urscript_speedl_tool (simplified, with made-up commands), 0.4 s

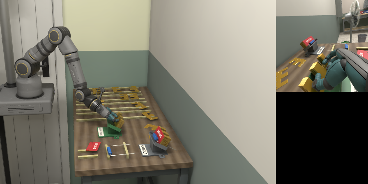R -73 706 1472, 81 56 17, 19 2 -98, 17, tips 14 18 91, 14 61 91, 5 36 59. Base. Camera 1626, 1 36 93, 100 -3 0

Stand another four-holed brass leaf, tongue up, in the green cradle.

speedl(in_tool([0.002, -0.001, -0.016, 0.00, 0.00, 0.00]), a=5)
rq_move(171)
set_thumb([-0.002, -0.019, 0.001])
set_index([-0.002, 0.019, 0.001])
set_middle([0.000, 0.000, 0.003])
set_base([0.000, 0.000, 0.000])
